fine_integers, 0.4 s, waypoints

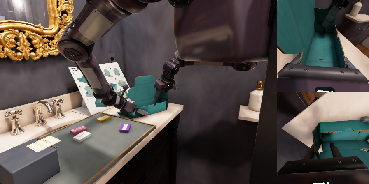R 561 -137 72, 47 0 -88, -8 100 -4, 50. L 552 4 17, 6 -86 -50, -100 -7 0, 105. Base. Camera -221 409 344, 86 -44 -24, -46 -89 -3
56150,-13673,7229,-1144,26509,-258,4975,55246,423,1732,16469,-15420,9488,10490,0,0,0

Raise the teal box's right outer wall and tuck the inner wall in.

56191,-13647,7251,-1155,26510,-258,4961,55316,472,1678,16491,-15408,9466,10390,1,-4,-4
